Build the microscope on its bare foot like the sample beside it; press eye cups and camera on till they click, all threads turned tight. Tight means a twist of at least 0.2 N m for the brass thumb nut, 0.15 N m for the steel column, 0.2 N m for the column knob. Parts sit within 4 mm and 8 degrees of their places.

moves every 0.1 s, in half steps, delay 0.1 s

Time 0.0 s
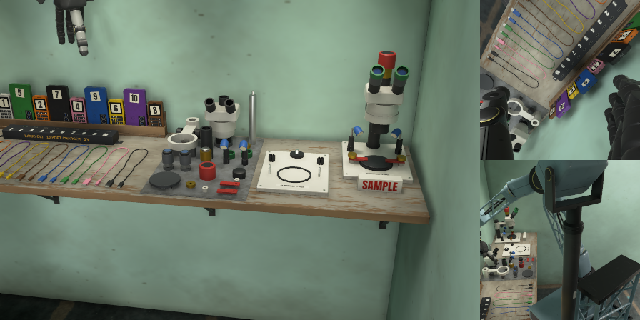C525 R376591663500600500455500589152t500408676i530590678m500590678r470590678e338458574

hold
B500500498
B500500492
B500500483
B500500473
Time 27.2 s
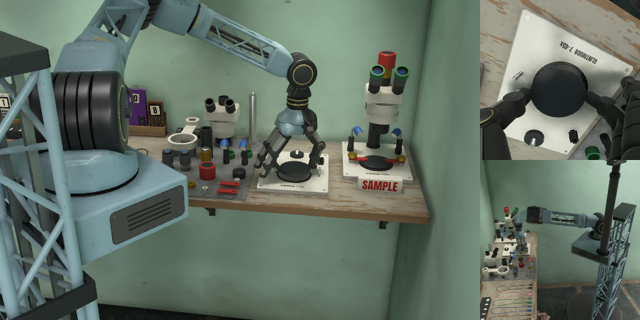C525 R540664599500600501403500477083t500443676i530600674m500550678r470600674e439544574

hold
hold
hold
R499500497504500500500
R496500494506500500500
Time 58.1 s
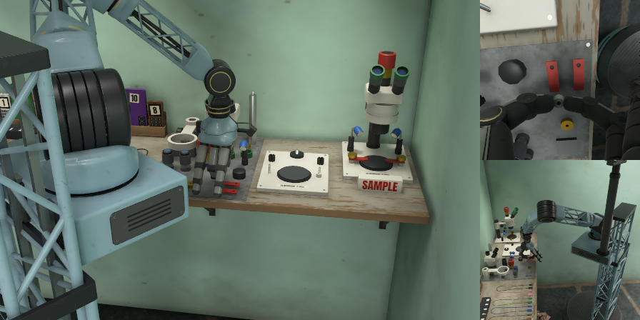C525 R490664587500600500471500404011t500480657i530609669m500514660r470607670e403523562

R624484556i500496502r500497502e594536534
R610492549502500501500e587536530
R587498541
R555510524i500497501
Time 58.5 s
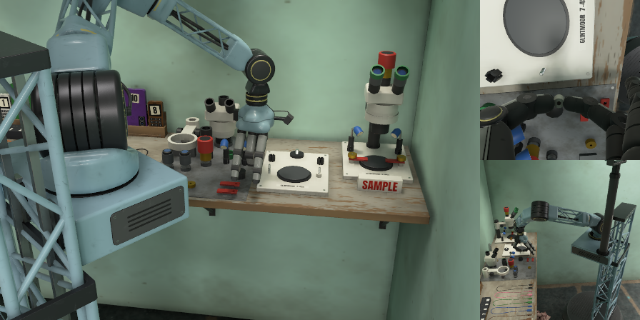C525 R514661598499600499471499404011t500480657i530604672m500514660r470604672e422529568

R526516512i500496502r500500499
R508514503
Rr500499500
Rr500497502
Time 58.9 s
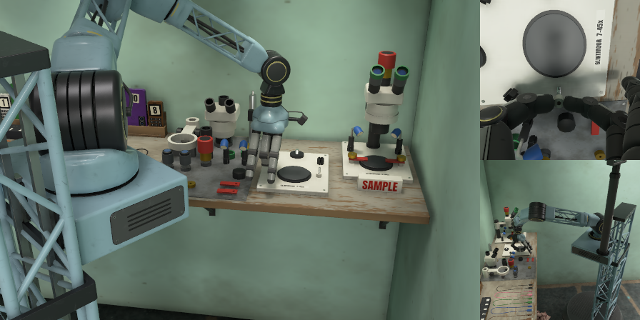C525 R522663601499600500471499404011t500480657i530600674m500514660r470603672e429534570

hold
hold
hold
R500502500500498500500
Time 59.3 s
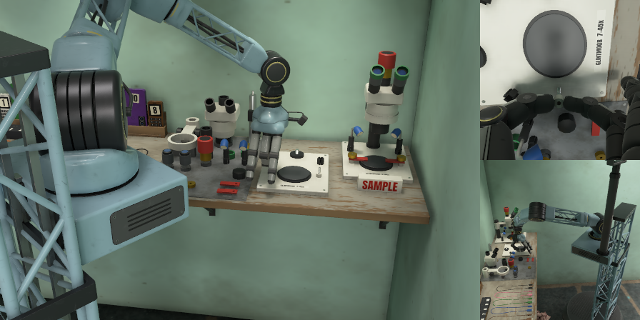C525 R522663601500600500471500404011t500480657i530600674m500514660r470601674e429533570

R500504500
R500508500
R501510498
R501512498
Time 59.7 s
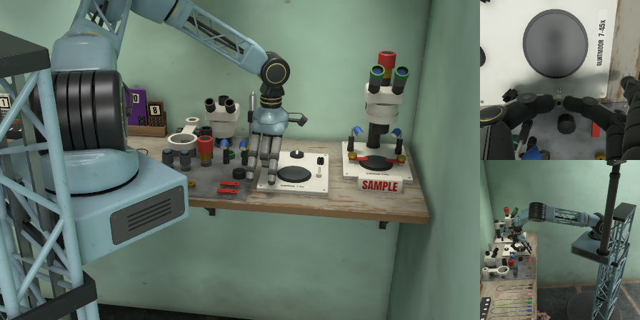C525 R522665601500600500472500404011t500480657i530600674m500514660r470600674e429534571

R500512500
R500512500
R500512500
R503512499
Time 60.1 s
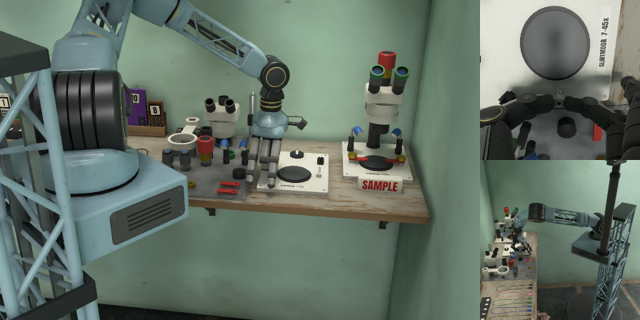C525 R522667601500600500472500404011t500480657i530600674m500514660r470600674e429535571

R503512499
R501512498
R500512500
R500512500
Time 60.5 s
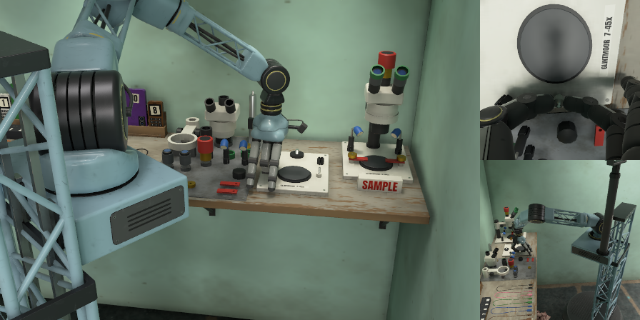C525 R522669601500600500472500404011t500480657i530600674m500514660r470600674e430537572

R500512500
R498512499
R498508499
hold
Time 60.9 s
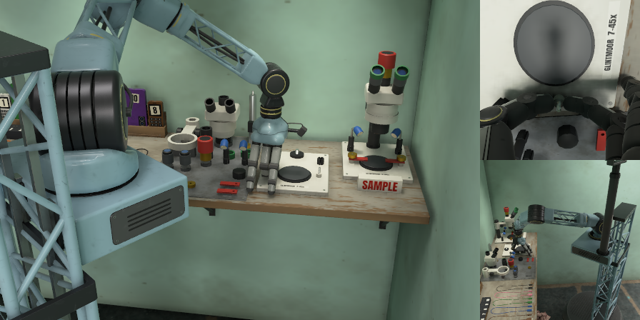C525 R522672601500600500472500404011t500480657i530600674m500514660r470600674e430538572

hold
hold
Rt500501500m500498499
Rt500500499m500499500
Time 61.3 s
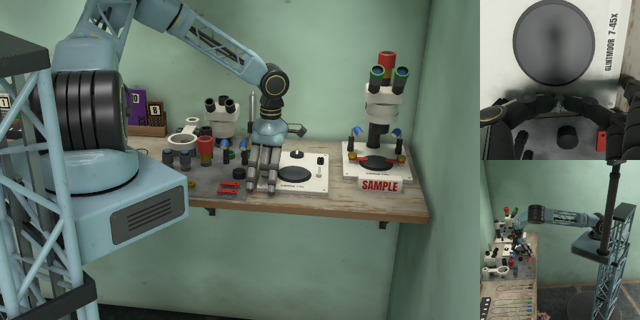C525 R522672601500600500472500404011t500480657i530600674m500514660r470600674e430539572

Rt500499500m500501500
hold
Rt500499500m500501500
Rt500498500m500501500
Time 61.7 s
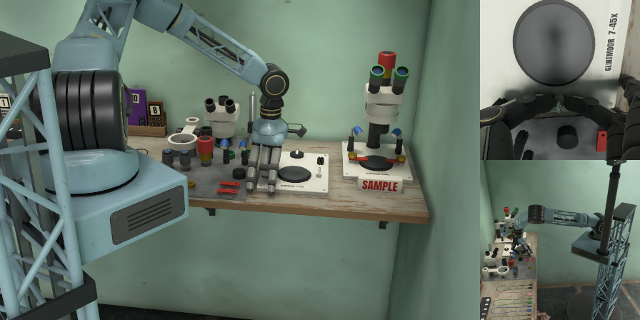C525 R522672601500600500472500404014t500479657i530600674m500516660r470600674e430539572

Rt500494500i500502499m500506500r500502499
Ri500513492m500506500r500513492
Rt500497501i500516490m500505500r500516490
Rt500500501i500518488r500515490
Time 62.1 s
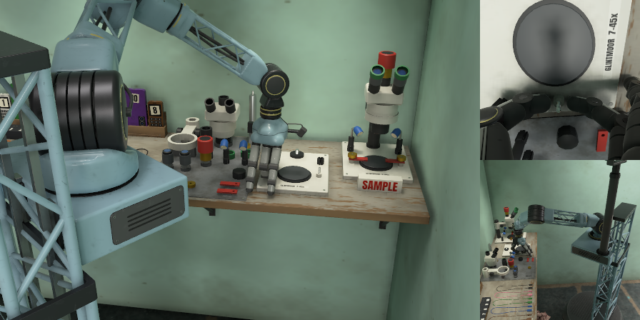C525 R522672601500600500472500404023t500474657i530606670m500521660r470607670e430539572

Ri500512491r500512491
Rt500501500i500509493r500508493
hold
Ri500503497r500504496
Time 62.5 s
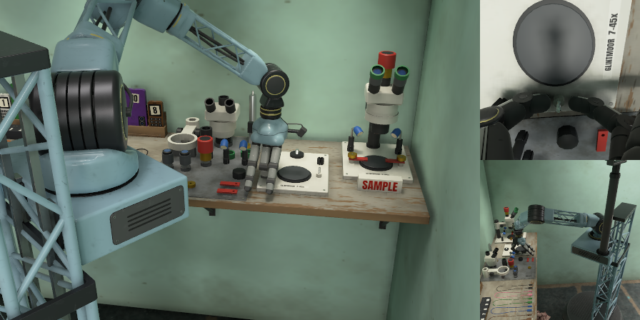C525 R522672601500600500472500404024t500475658i530624658m500522660r470620661e430538572

R500494500i500501499r500505496
R500482500
R500464500
R501446498r500501499
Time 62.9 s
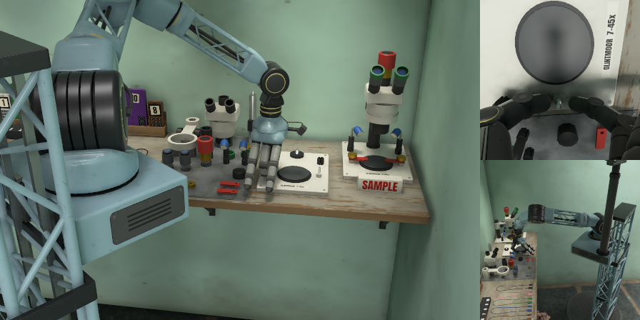C525 R522669601500600500472500404024t500475658i530625657m500522660r470624657e430536571

R503446499
R503458499
R500476500
hold
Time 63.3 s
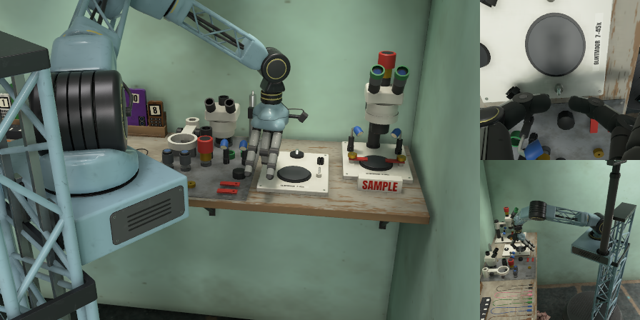C525 R522660601500600500471500404024t500475658i530625657m500522660r470625657e428531570

hold
hold
Rm500501500
Rt500493508m500508507
Rt500474518m500529518
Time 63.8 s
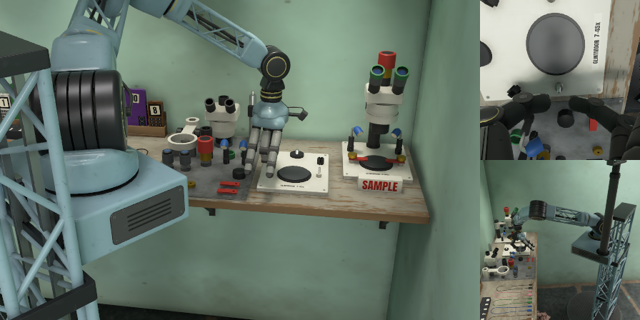C525 R522660601500600500471500404025t500475658i530625657m500523660r470625657e428531570

Rt500449520m500546519
Rt500446512m500552510
hold
Rt500476496m500523497
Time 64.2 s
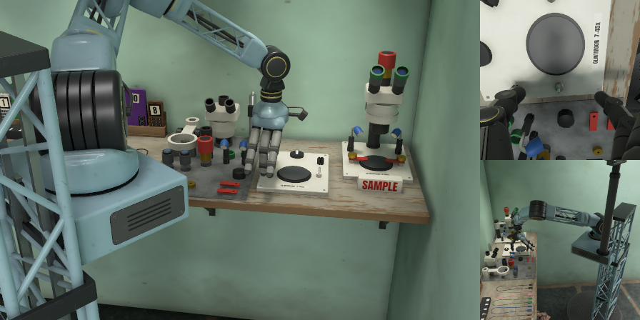C525 R522660601500600500471500404127t500424680i530625657m500575681r470625657e428531570

Rt500488497
hold
R500498500t500499499m500499500
R499486497t500505499m500494500
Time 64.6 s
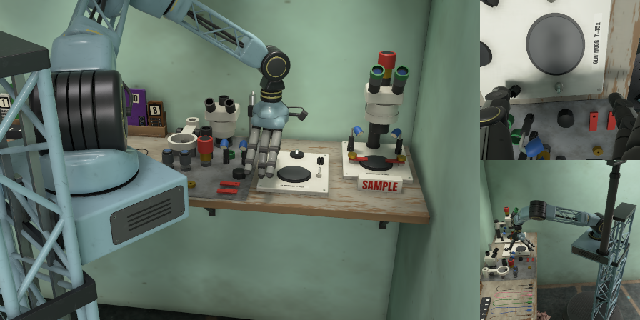C525 R522660601500600500471500404152t500408677i530625657m500589678r470625657e428531570

R492474493t500508499m500491500
R470462472500496500500t500509499m500490499e463468484
R446462450500494500500t500510499m500490499e443454475
R425474432500490500500t500509500m500490500
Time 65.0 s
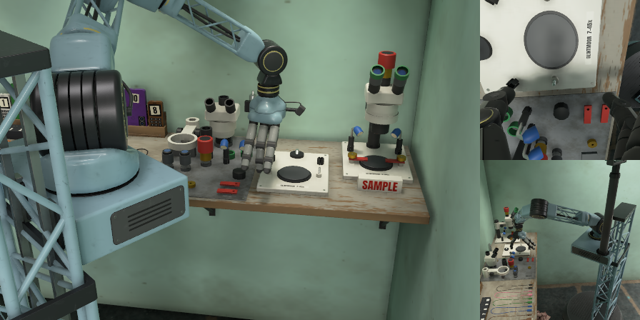C525 R516654596500600500474500404134t500419676i530625657m500576678r470625657e422524567

R416492422498490499500t500508500m500490500
R413510419498490499500t500507500m500489500
R414524421498490499500t500507500m500489500
R432540437498492499500t500507499m500489500e461492486
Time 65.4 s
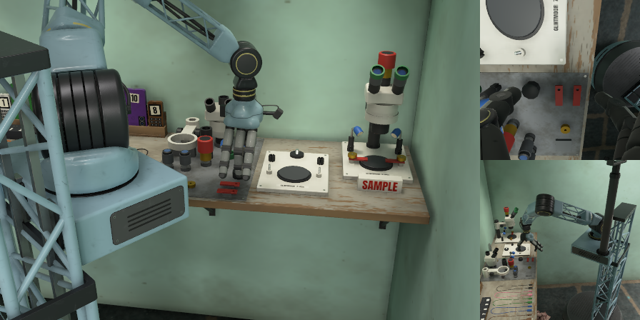C525 R499654581500600501481501402112t500428676i530625657m500563678r470625657e410514560

R456550458497494501500t500508499m500488500e478512501
R478548479t500508500m500488500e494524511
R492534493t500509500m500488500e500522511
R499516497500500500500t500509500m500489500
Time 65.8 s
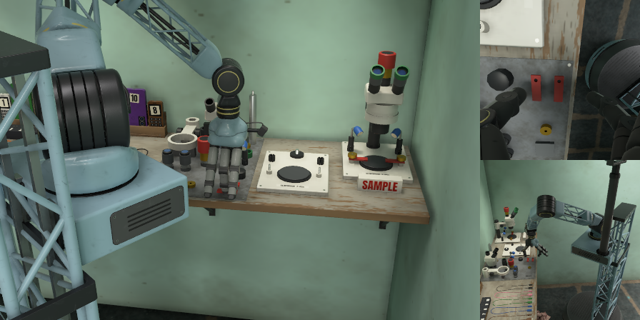C525 R493662575500600500483500401092t500436676i530625657m500551678r470625657e407516560

R500506500t500509500m500489500
Rt500509500m500488500
Rt500509500m500488500
Rt500510500m500488500
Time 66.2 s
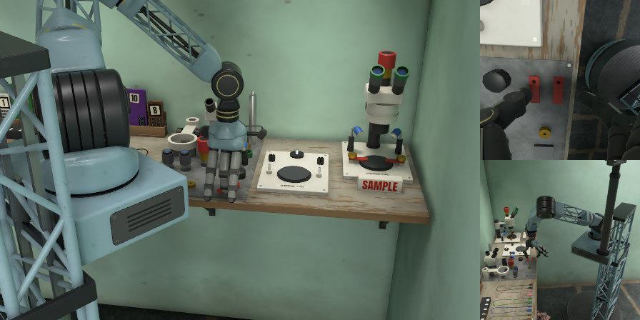C525 R493664575500600500483500401069t500446676i530625657m500538678r470625657e407518561

Rt500511500m500489500
Rt500512500m500495500
Rt500512500m500495500
Rt500512500m500496500
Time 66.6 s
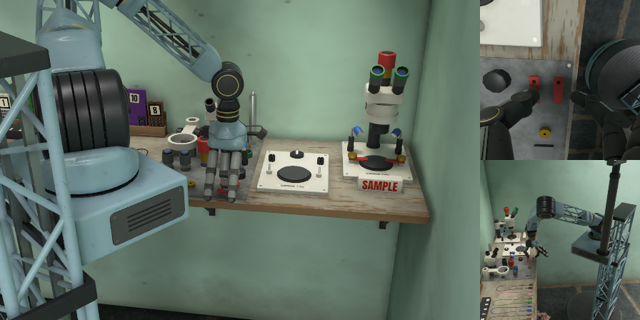C525 R493664575500600500483500401046t500458676i530625657m500527678r470625657e407518561

Rt500512500
Rt500512500
Rt500502499i500499501m500496499r500499501
Rt500501500i500500499m500499500r500500499
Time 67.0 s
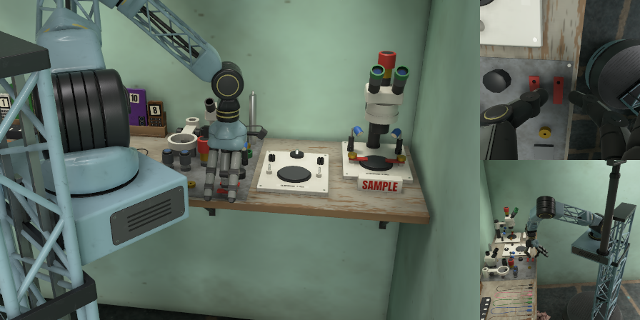C525 R493664575500600500483500401029t500471676i530625657m500523678r470624657e407518561

Rt500503500i500500499
Rt500501500i500501500m500499500r500501499
R500504500t500504499i500498502m500494498r500498502
R502516501t500502500i500501500m500501500r500501500
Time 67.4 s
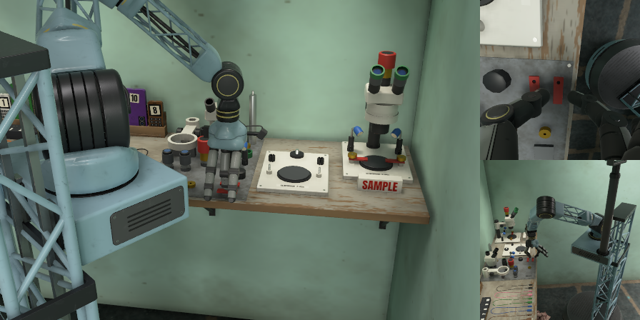C525 R493664575500600500483500401024t500472676i530624657m500520677r470624657e407518561

R502528501500498500500t500501500i500500501m500501500r500500501
R502530501t500503499i500496503m500497499r500497503
R500526500t500501500i500499500m500502501r500500499
R500514500t500501500i500501499m500499500r500500499
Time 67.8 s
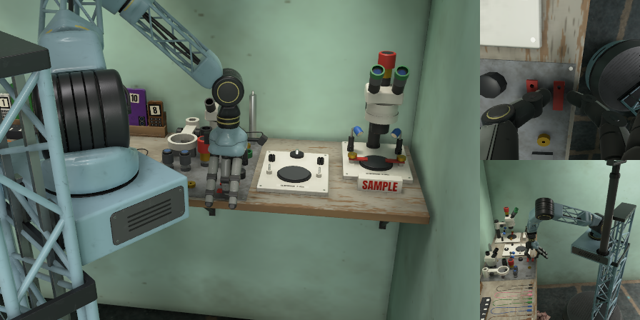C525 R493669575500600500484500401021t500475675i530621660m500519677r470623658e409522563

Rm500504501r500502498
Ri500502499r500503497
Rr500503497
Rt500499501m500500501r500504496
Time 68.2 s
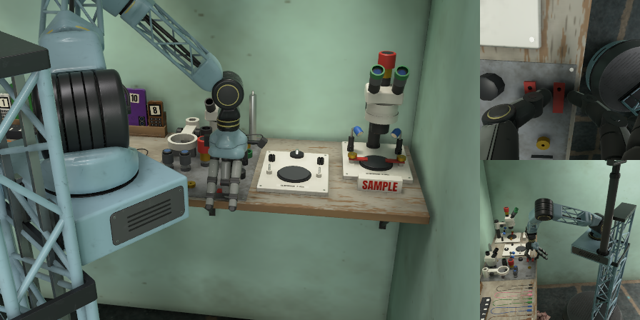C525 R493670575500600500484500401024t500475675i530625657m500522678r470620661e409522563

Rt500503500m500496500
Rt500504500
Rt500505500m500495500
Rt500504500m500495500
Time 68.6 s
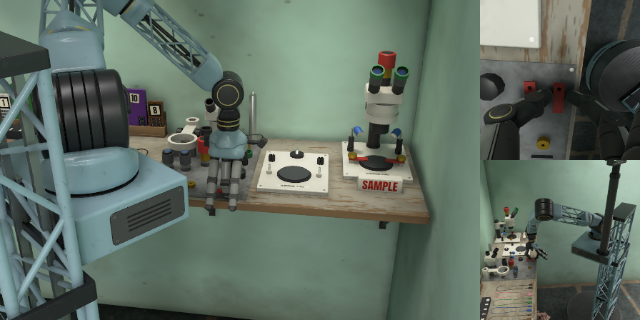C525 R493670575500600500484500401018t500478676i530625657m500518678r470620661e409522563

Rt500504500m500495500
Rt500501500m500498499
Rt500503499i500498502m500494498r500503497
Rt500505498i500493506m500491496r500498502
R504488501i500491508r500494505
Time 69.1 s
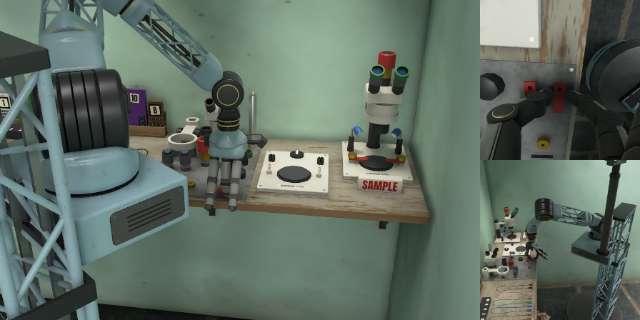C525 R493670575500600500484500401015t500479676i530624657m500517678r470620661e409522563

R509472503t500506498i500491507m500491497r500493505
R538456512502498501500i500492506r500493505
R575450523500496500500i500493505r500495504e545490506
R611456534500494500500i500497502m500492497r500493504e568508519
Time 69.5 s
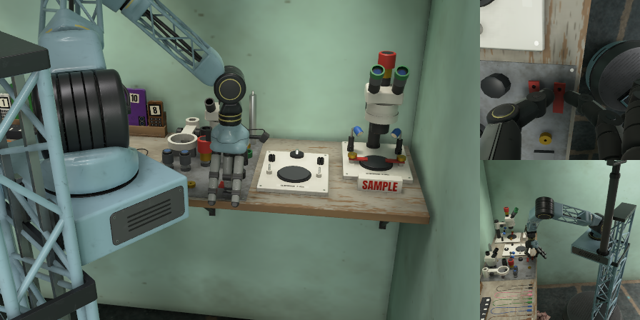C525 R498664577500600500485501401013t500479676i530610669m500516678r470611668e413519563

R625470542500492500500e587524525
R633482545500492500500e599530526
R635488543500492500500r500494503e604538525
R633490543502494501500r500493503e605540522
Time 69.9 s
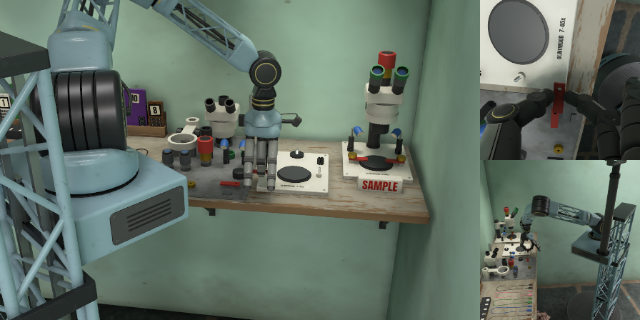C525 R523658585500600499490499401013t500479676i530606672m500515678r470605672e432525568

R632492542503494499500
R620498538503494499500i500502498r500494503
R601502533503494499500
R566510522503496499500
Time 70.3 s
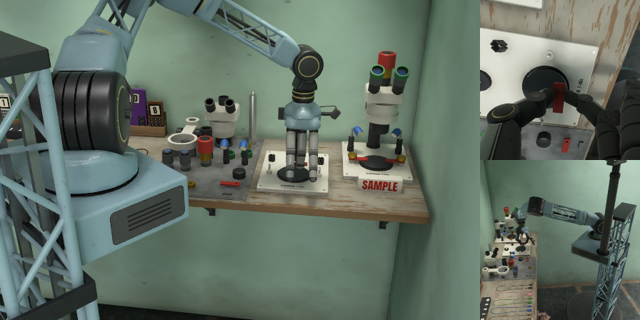C525 R546657592500600499494499400013t500479676i530605672m500515678r470598675e447531570

R534516512
R509516505
hold
hold
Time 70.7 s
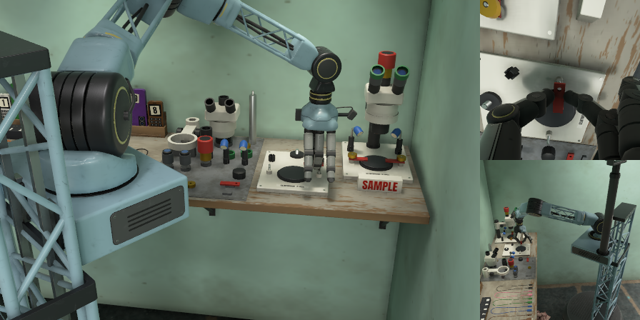C525 R555660595500600500496500400013t500479676i530602674m500515678r470595676e456536570

hold
hold
R500500500500498500500
R500500500499496502500
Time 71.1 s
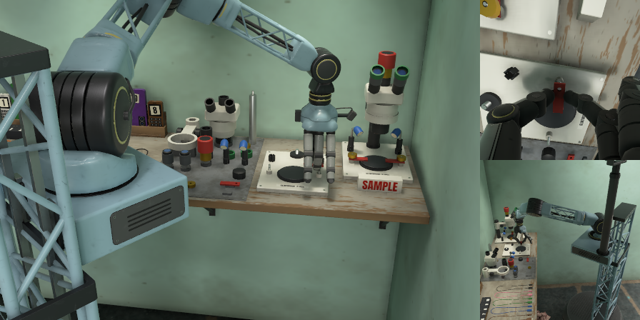C525 R555660595500600500496500400013t500479676i530602674m500515678r470595676e456536570

R502502501
R503504499
R501506498
R500504500
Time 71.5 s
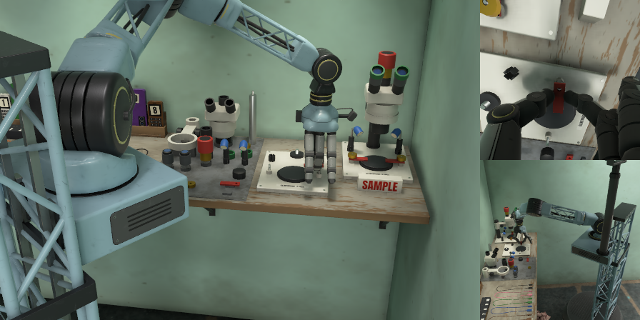C525 R555661595499600500498500400013t500479676i530602674m500515678r470595676e457536570

R499502502
R497502501
hold
R500502496
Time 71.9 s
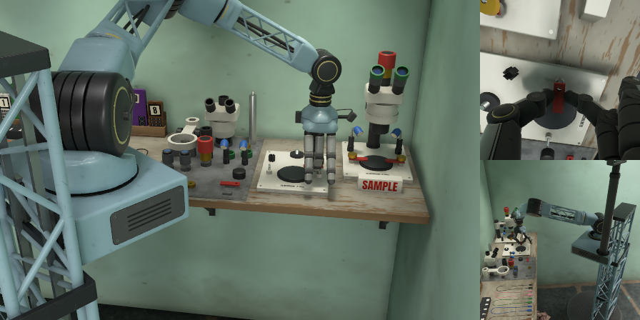C525 R555661595499600500498500400013t500479676i530602674m500515678r470595676e457537570

hold
R505500498
R504500501
R501502503
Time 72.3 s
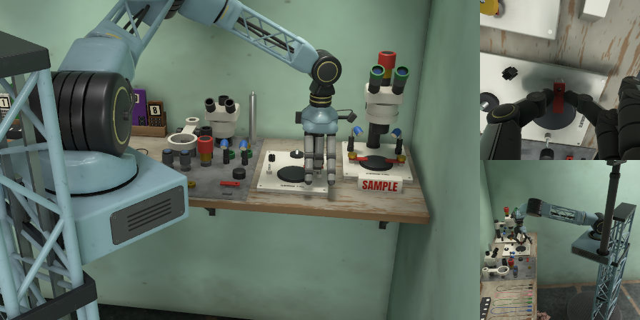C525 R555661595499600500498500400013t500479676i530602674m500515678r470595676e457537570

R499504502
R500506500
R499508497
R499508497
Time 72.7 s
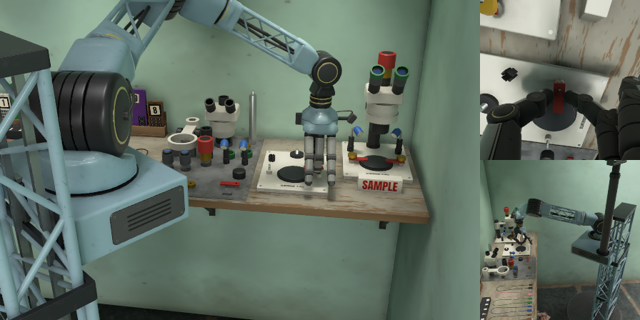C525 R555663595499600500498500400013t500479676i530602674m500515678r470595676e457538570

R500508500
R500510500t500507498m500493498
R500510500
R500510500
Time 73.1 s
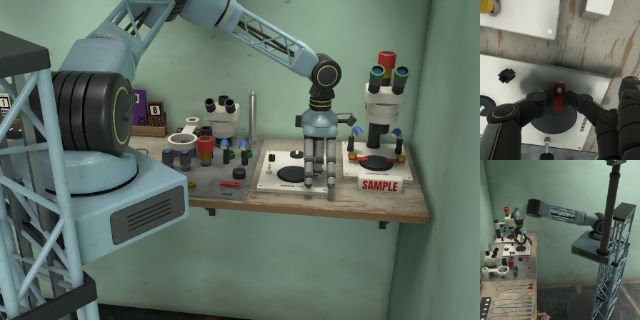C525 R555665595499600500498500400013t500480676i530602674m500516678r470595676e457539571

R500508500
hold
hold
hold
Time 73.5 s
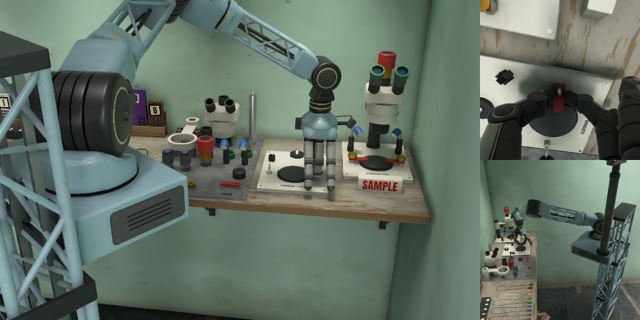C525 R555666595499600500498500400013t500480676i530602674m500516678r470595676e458539571

Rt500504498i500504498m500495498
Rt500501500i500501499m500499500
Rt500499500i500499500m500501500
Ri500499501
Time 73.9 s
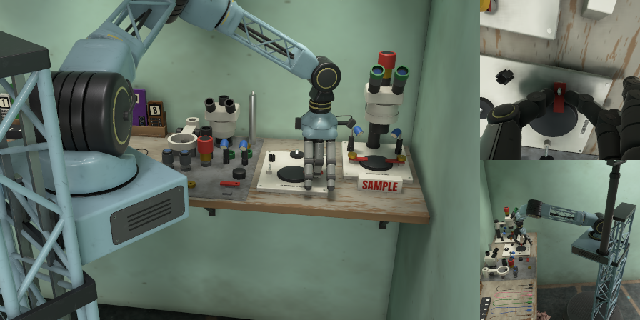C525 R555666595499600500498500400015t500479676i530602674m500517679r470595676e458539571

Rt500499500m500501500
Rt500499500
Rt500496500i500503498m500505500r500505497
Rt500494500i500511492m500507500r500515492
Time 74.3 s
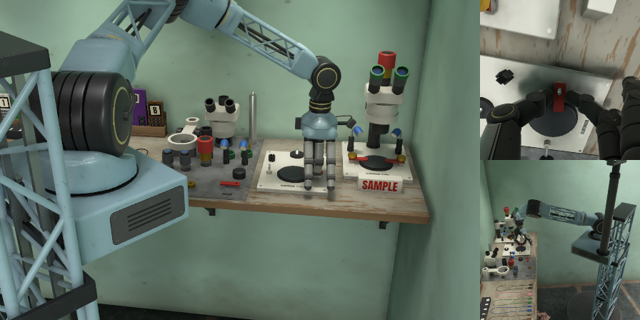C525 R555666595499600500498500400017t500478676i530602674m500518679r470595676e458539571

Ri500516489r500517491
Rt500498500i500516488r500516490
Ri500512491r500514490
Rr500511491
